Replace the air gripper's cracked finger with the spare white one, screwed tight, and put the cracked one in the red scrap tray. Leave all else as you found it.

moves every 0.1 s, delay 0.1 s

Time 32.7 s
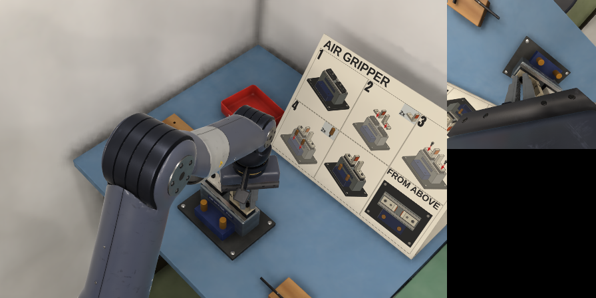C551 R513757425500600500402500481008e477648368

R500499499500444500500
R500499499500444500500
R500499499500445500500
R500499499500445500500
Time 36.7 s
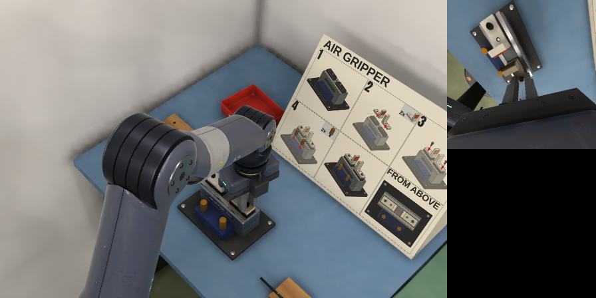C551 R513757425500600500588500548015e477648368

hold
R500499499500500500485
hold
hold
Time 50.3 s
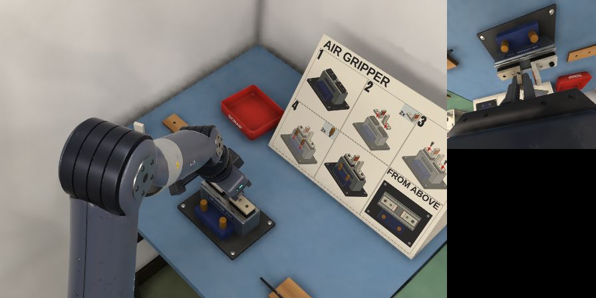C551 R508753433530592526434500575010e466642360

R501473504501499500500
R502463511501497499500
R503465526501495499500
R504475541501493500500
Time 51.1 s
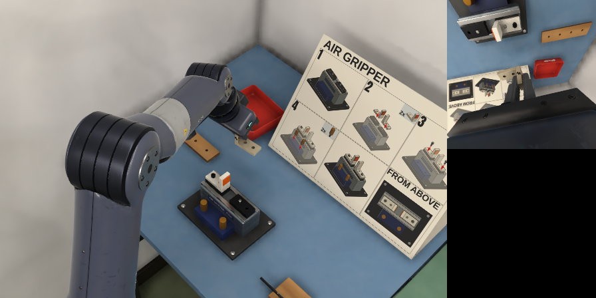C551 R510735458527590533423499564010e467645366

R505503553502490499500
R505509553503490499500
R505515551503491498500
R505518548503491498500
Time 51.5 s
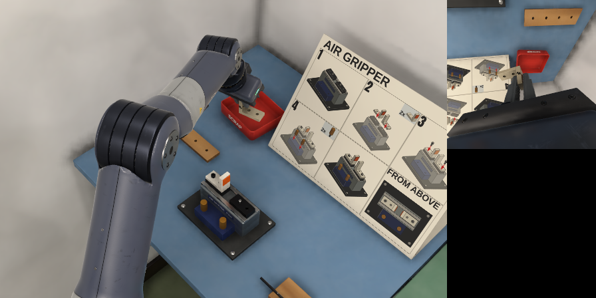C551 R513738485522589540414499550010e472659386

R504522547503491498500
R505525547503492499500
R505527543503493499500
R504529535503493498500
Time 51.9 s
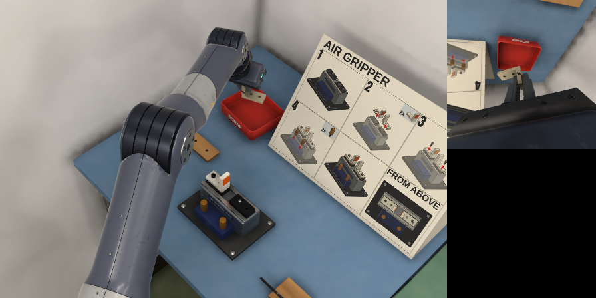C551 R515749505519587545408499539010e477678401

R502530522
R501528510
R501519502501499500500
R500510499
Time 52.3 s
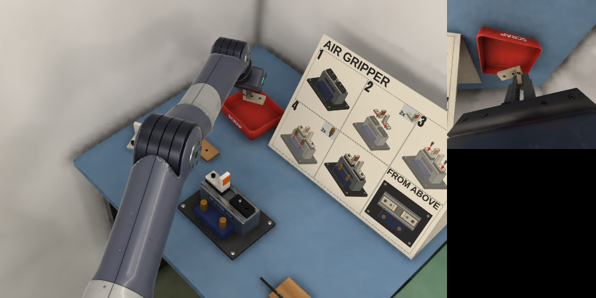C551 R515760512518586547406500535010e478689406

hold
hold
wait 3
R501499498
hold
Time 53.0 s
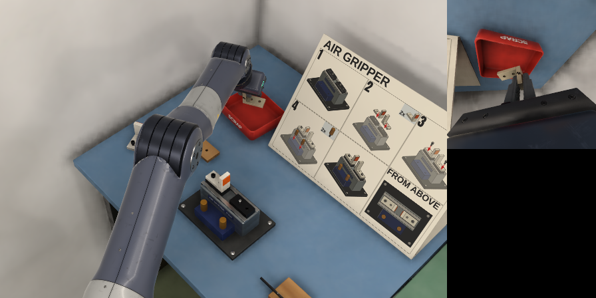C551 R515761511518586548406500535010e478689406

hold
hold
R500508498
R500517498
R500522498
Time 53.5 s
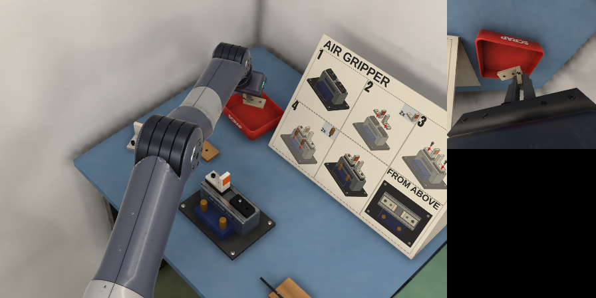C551 R515764511518586547406500535010e479690407

R500519498
R500514499
R500509499500500500518
hold
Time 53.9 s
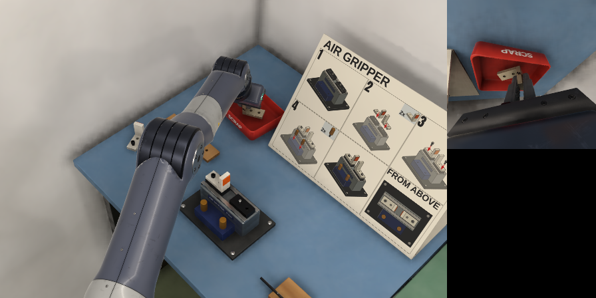C551 R515772511518586547406500535010e479693408

hold
hold
hold
hold
R497483498500499499500
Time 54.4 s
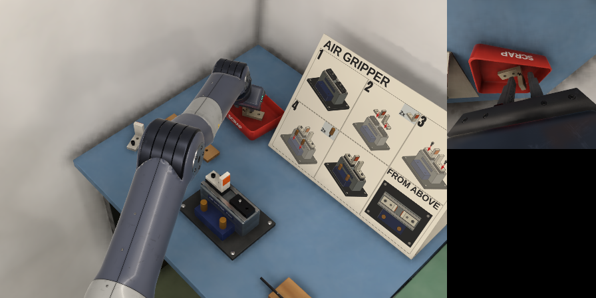C551 R515772511518586547406500535028e479693408

R492469496499495498500
R476466491495484495500
R460475486492473491500
R450483483491467489500
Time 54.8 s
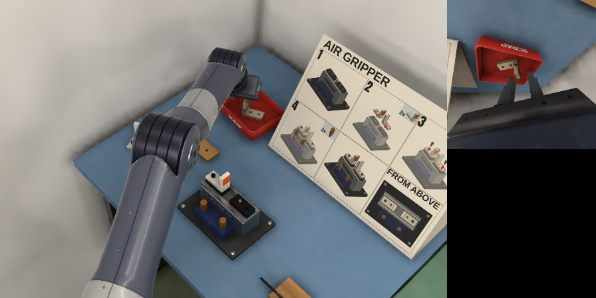C551 R510763509516587546403505525028e476686405

R447490481490464491500
R447494481490463494500
R448496481491463498500
R448499481492463503500
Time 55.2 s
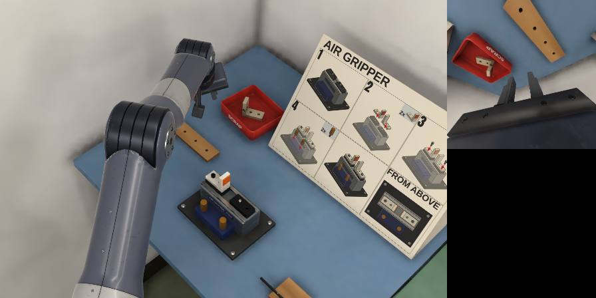C551 R488758502506591540406518472028e468675401

R450500482492464506500
R451500483494465509500
R452502483496466512500
R462509485498472511500
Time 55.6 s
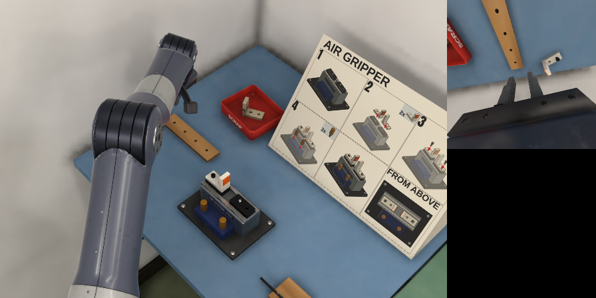C551 R466758495481595526434508425028e464674401

R472516489500479509500
R485515494501489505500
R496509497500497502500
R500503498
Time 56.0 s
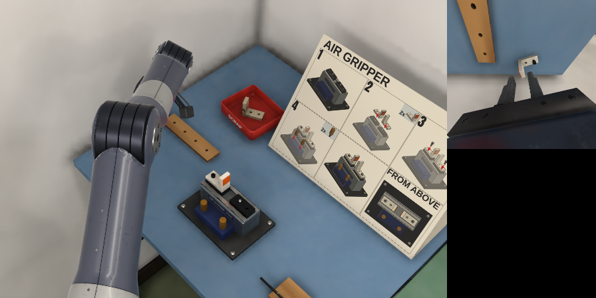C551 R453764491463591516460501408028e463678404

hold
hold
R498506501
R496513502
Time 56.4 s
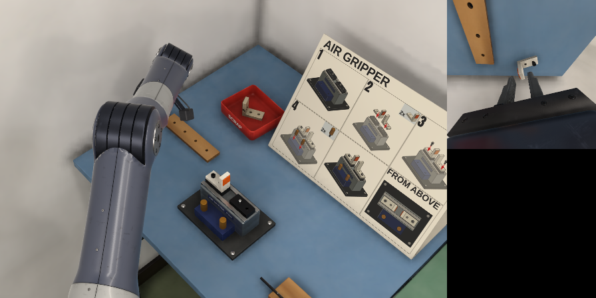C551 R453765491463591516460500408028e463679404

R494517502
R494516502
R494512501
R496507500
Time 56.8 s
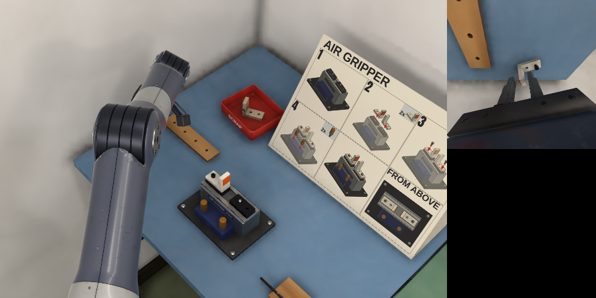C551 R451771492463591516460500408028e462682406

R498503500
hold
hold
R501498498500500500472
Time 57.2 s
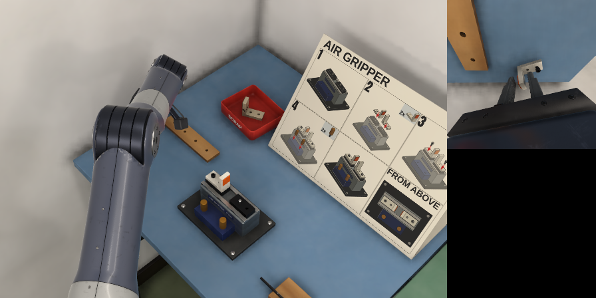C551 R450774492463591516460500408028e462684407

hold
hold
R500499499
hold
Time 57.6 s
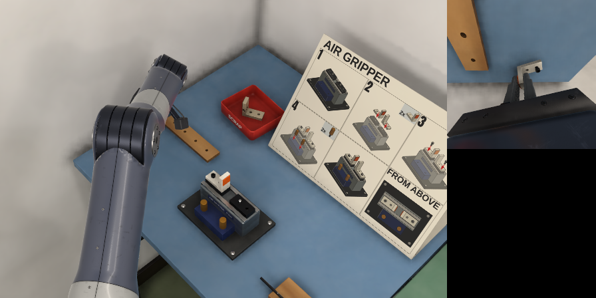C551 R450774492463591516460500408011e462683407

hold
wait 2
R500493499
R501485498500499500500
R507470492500496499500
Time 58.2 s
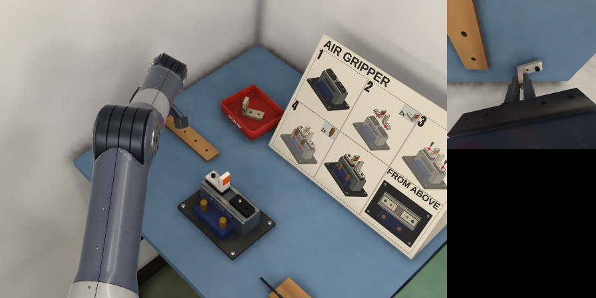C551 R450772492463591516460500408010e462683407

R514459485500493499500
R521455477500488498500
R527457470500484497500
R531458466500482497500
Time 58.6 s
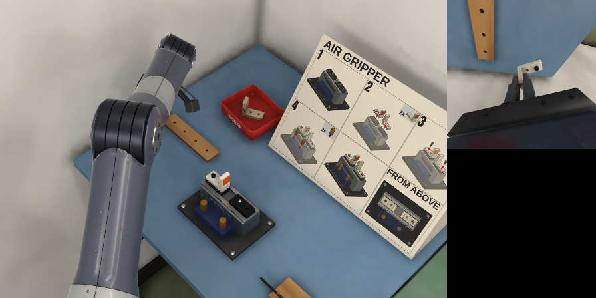C551 R457755485463592511473501404010e464674401

R532459466499482498500
R532461465499481498500
R534465463499480498500
R537472459499479499500
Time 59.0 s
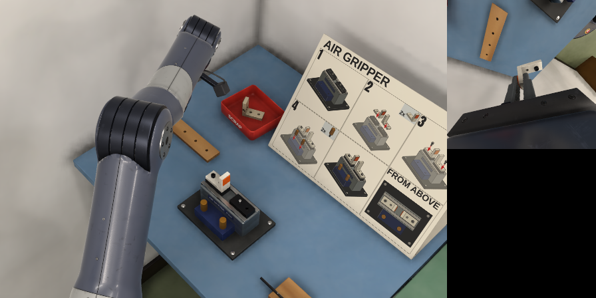C551 R470738470465594501501502400010e468664392

R540479457498477500500
R542489455498476501500
R543499454498475501500
R541509455498476502500
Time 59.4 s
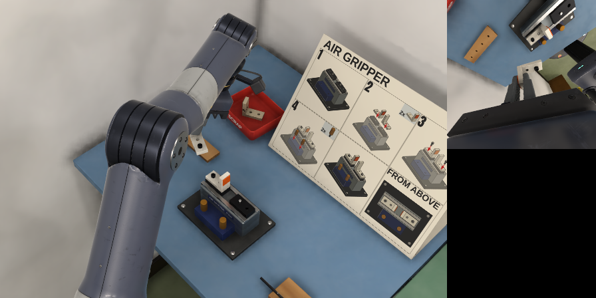C551 R490732450467594486538500408010e476657382

R540515456498476502500
R534523462498480503500
R527528470499484503500
R517532480499490501500
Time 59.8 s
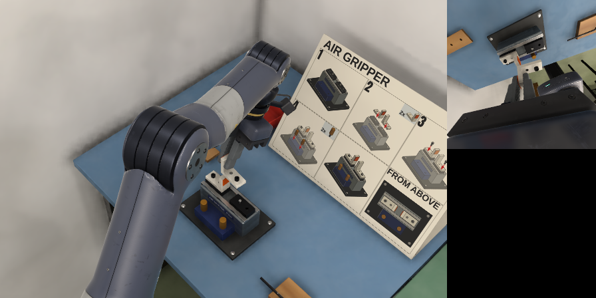C551 R503739435469592476562500422010e481658380

R507528491499496500500
R502520497
R501510499
R500504499
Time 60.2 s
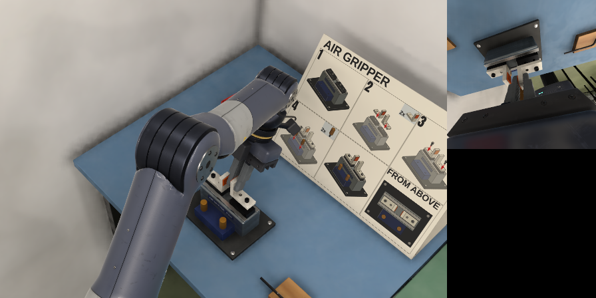C551 R507750432470591473567500426010e484661382

hold
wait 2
R500501499
R500503499501499500500
R500504499
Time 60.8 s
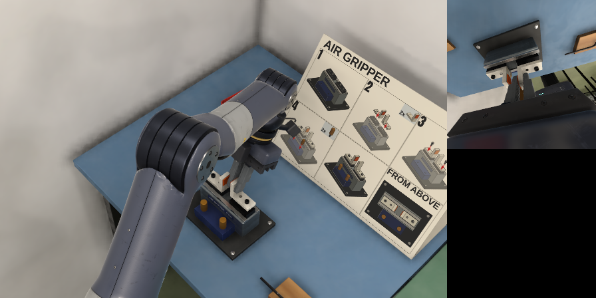C551 R507751432470591473567500426010e485661382

R500504499
R499505499
R499507499
R500507498500500500500
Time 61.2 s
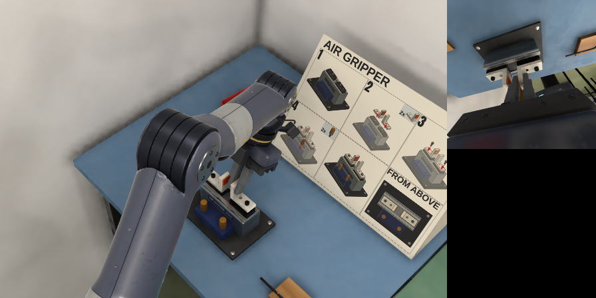C551 R507752432470592473568500426010e485662383

R500507498
hold
hold
hold
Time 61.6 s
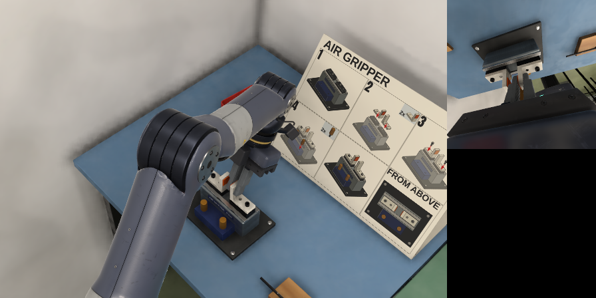C551 R506754432470592473568500426010e485662383

R500496499
R500492499
R500491499
R500493500
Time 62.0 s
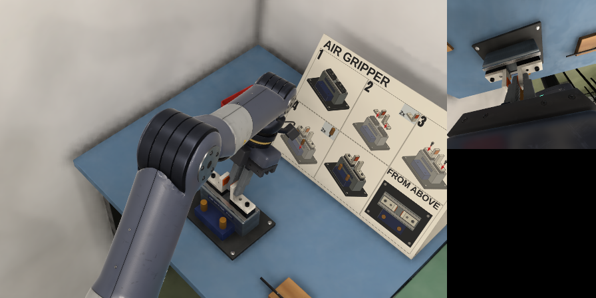C551 R506753432470592473568500426010e485662382

R500493500
hold
hold
hold
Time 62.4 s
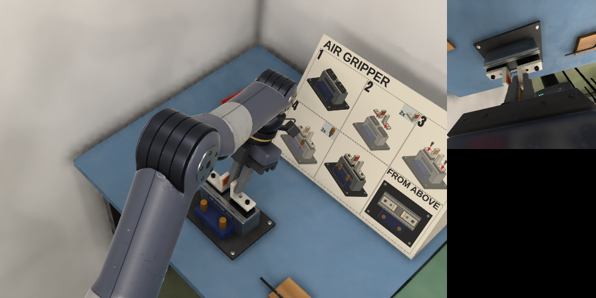C551 R506751432470592473568500426010e485661382

hold
hold
hold
R499500499
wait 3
R500500499
R500501499499501500500
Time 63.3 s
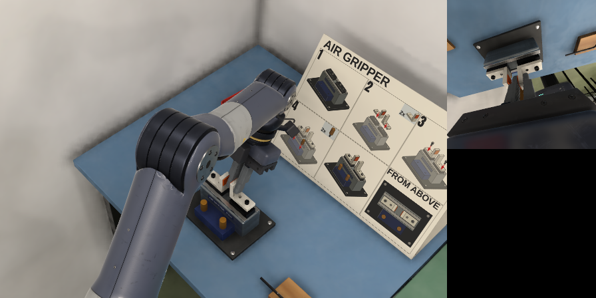C551 R506752432470592473568500426010e485661382

R500503498
R500504499500500500500
R500504499
R500504499
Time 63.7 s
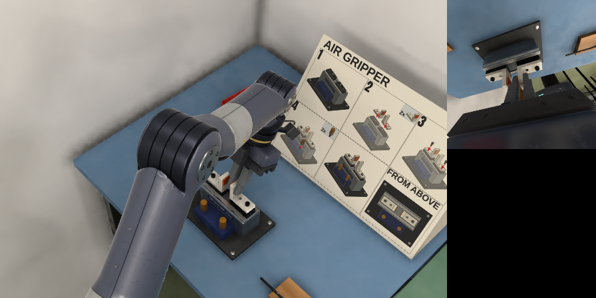C551 R506753432470591472567500426010e485662383

R500503499
hold
hold
R500501499500500500510
R500501499500500500509
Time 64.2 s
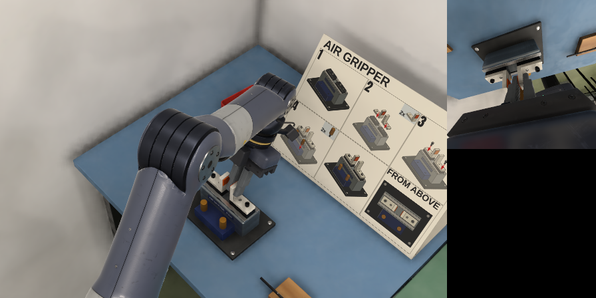C551 R506754432470591473567500426010e485662383

hold
hold
R500495499
R500487499
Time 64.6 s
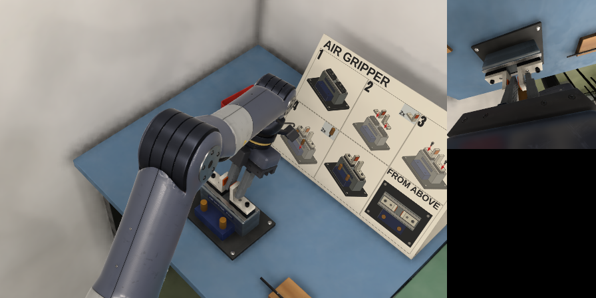C551 R506754432470591472567500426019e485662383

R500480498501500499500
R500478498
R502482497503500498500
R506489494507500493500
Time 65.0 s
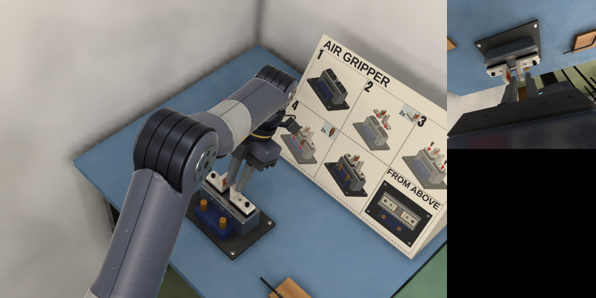C551 R506747431471592474567500426019e483658380

R509496490510499489500
R510500488513499486500
R511503489514499485500
R510504490512498487500
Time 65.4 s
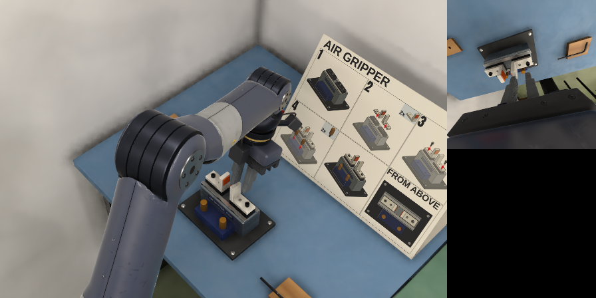C551 R510745428488599489568500426019e477649368

R507509493508498491500
R504515495505499495500
R502519498503499498500
R501520499501499499500
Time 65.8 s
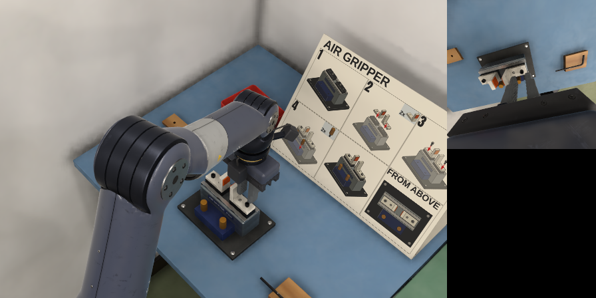C551 R513750425499600499569500428019e475646365

R500517499500499500500
R499510499500499500500
R500504499
hold
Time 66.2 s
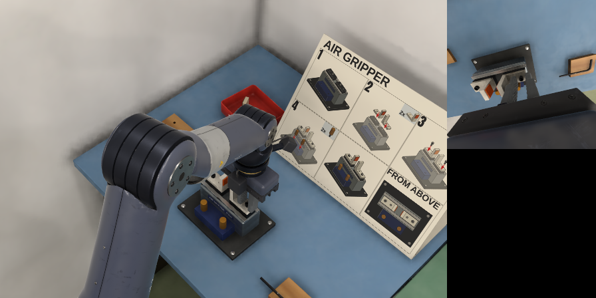C551 R513757425500600500570500429019e477648367

hold
hold
R500499499500500500481
hold
hold
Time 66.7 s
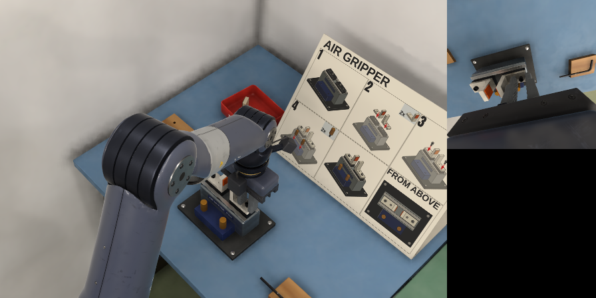C551 R513757425500600500570500429011e477648368

hold
hold
hold
R500500499500512500500
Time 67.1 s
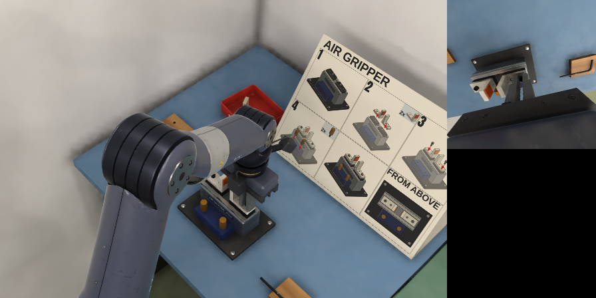C551 R513757425500600500570500429008e477648368

R500500499500534500500
R500500499500550500500
R500500499500554499500
R500500499499555499500
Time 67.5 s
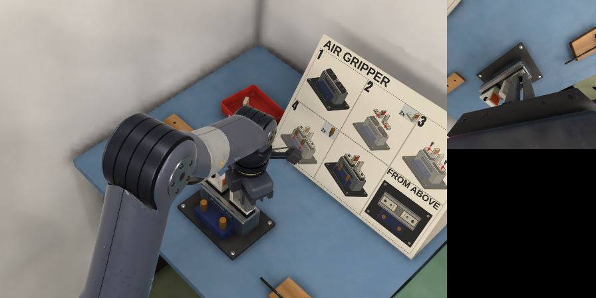C551 R513757425500600500534501406008e477648368

R500500499499556500500
R500500499500556500500
R500500499500555499500
R500500499500556500500
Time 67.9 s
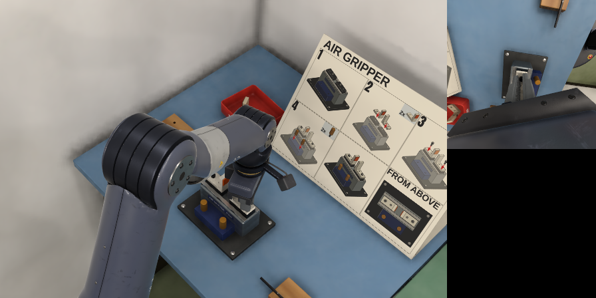C551 R513757425500600500453500412008e477648368

R500500499500556500500
R500500499500556500500
R500500499500556499500
R500500499500555499500
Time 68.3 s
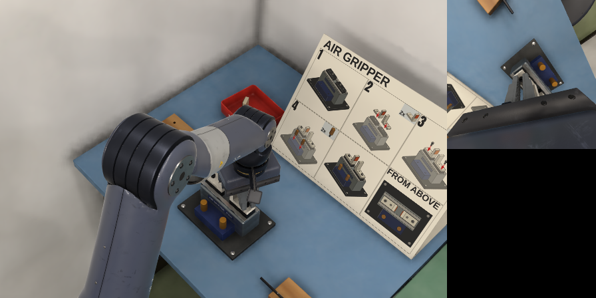C551 R513757425500600500403500476008e477648368

R500500498500555500500
R500500498500556500500
R500500499500556500500
R499500499500556500500
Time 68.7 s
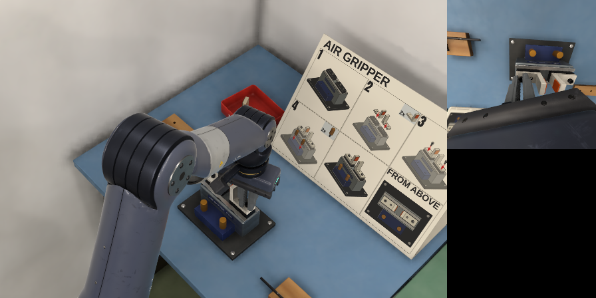C551 R513757425500600500417500555008e477648368

R499500499500556500500
R499499499500556500500
R499499499500556500500
R499499499500556499500
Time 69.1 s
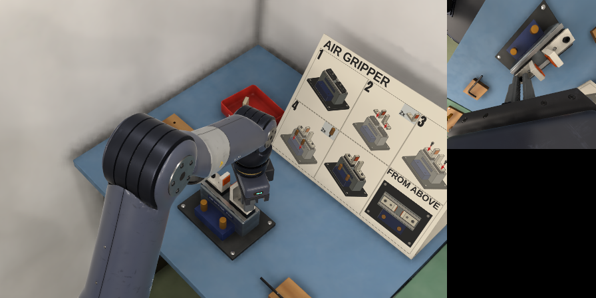C551 R513757425500600500485500599008e477648368

R499499499500555499500
R499499499500556500500
R499498499500555500500
R499498499500556500500
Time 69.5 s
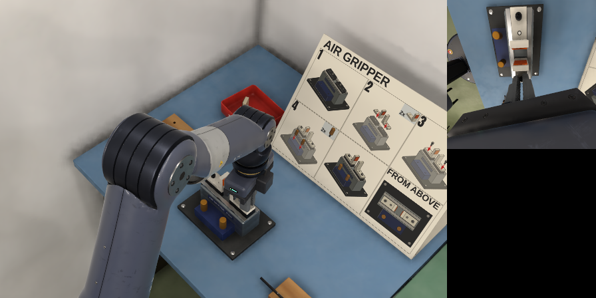C551 R513757425500600500563500577008e477648368

R499498499500556500500
R499498499500555499500
R500498499500556499500
R500497499500543500500
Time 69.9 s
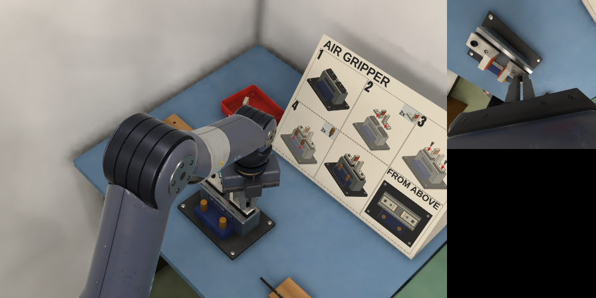C551 R513757425500600499600500505008e477648368

R500497499500520500500
hold
hold
R500498499501477500510
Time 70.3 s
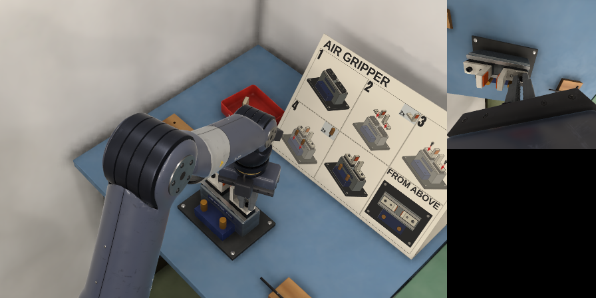C551 R513757425500600499594500466008e477648368

R500498499501454500507
R500498499500445500500
R499500499500444500500
R499501499500444501500
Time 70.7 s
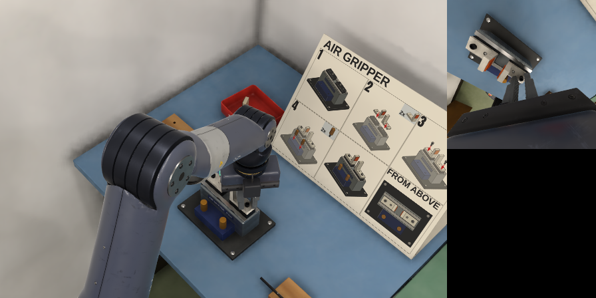C551 R513757425500600500596500530015e477648368

R500500499500444501500
R501500499500445500500
R500500499500444500500
R499499499500445501500
